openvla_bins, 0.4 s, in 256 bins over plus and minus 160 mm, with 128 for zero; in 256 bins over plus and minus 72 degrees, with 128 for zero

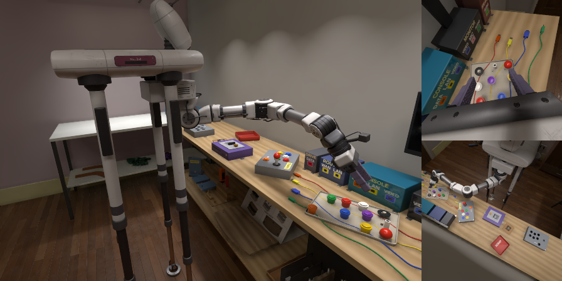R 504 135 757, 58 81 -12, -55 28 -79, 73. Base. Camera 525, -3 -95 -31

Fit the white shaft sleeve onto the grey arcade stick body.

165 176 113 127 126 125 64 128 128 128
